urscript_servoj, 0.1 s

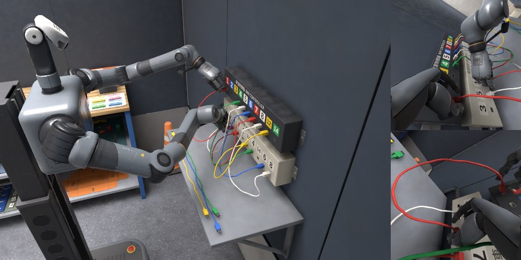R joints 56 14 -54 71 36 -40 -14, 709 115 119, 50 0 -86, 32 93 19, 13, tips 17 26 124, 25 67 125, 6 44 75, -13 41 66. L joints 48 57 -27 94 81 -57 -44, 710 214 280, 50 0 -87, -33 93 -19, 12, tips 16 -26 123, 25 -66 124, 6 -44 74, -13 -40 66. Torso joints 708. Base. Camera 275 -961 870, 21 81 -55, 96 -28 -4
servoj([0.9720, 0.2492, -0.9425, 1.2365, 0.6290, -0.6974, -0.2474]) # right
rq_move(219) # right
set_thumb([0.017, 0.026, 0.124]) # right
set_index([0.025, 0.067, 0.125]) # right
set_middle([0.006, 0.044, 0.075]) # right
set_ring([-0.013, 0.041, 0.066]) # right
servoj([0.8364, 0.9894, -0.4734, 1.6453, 1.4081, -0.9976, -0.7662]) # left
rq_move(223) # left
set_thumb([0.016, -0.026, 0.123]) # left
set_index([0.025, -0.066, 0.124]) # left
set_middle([0.006, -0.044, 0.074]) # left
set_ring([-0.013, -0.040, 0.066]) # left
set_torso([0.708])
set_base([0.000, 0.000, 0.0000])

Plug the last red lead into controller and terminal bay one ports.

servoj([0.9727, 0.2509, -0.9419, 1.2382, 0.6327, -0.6997, -0.2489]) # right
rq_move(224) # right
set_thumb([0.017, 0.028, 0.124]) # right
set_index([0.025, 0.064, 0.125]) # right
set_middle([0.006, 0.044, 0.074]) # right
set_ring([-0.013, 0.041, 0.067]) # right
servoj([0.8368, 0.9880, -0.4749, 1.6455, 1.4059, -0.9966, -0.7649]) # left
rq_move(225) # left
set_thumb([0.016, -0.028, 0.124]) # left
set_index([0.025, -0.064, 0.125]) # left
set_base([0.000, 0.000, -0.0005])
